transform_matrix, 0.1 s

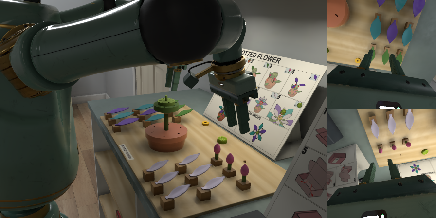R 485 -284 177, 25 0 -97, -1 100 0, 36. L 530 207 142, -16 1 -99, 0 100 1, 47. Base. Camera 97 -824 434, 34 88 -32, 93 -36 -1
right matrix: -0.968 -0.011 0.249 0.485 -0.011 1.000 0.000 -0.284 -0.249 -0.003 -0.968 0.177; gripper: 0.036
left matrix: -0.988 0.001 -0.156 0.530 -0.001 1.000 0.013 0.207 0.156 0.013 -0.988 0.142; gripper: 0.047
base: 0.000 0.000 0.000

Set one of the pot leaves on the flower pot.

right matrix: -0.955 -0.011 0.298 0.503 -0.011 1.000 0.001 -0.288 -0.298 -0.003 -0.955 0.118
left matrix: -0.971 0.002 -0.237 0.562 -0.001 1.000 0.012 0.184 0.237 0.012 -0.971 0.099
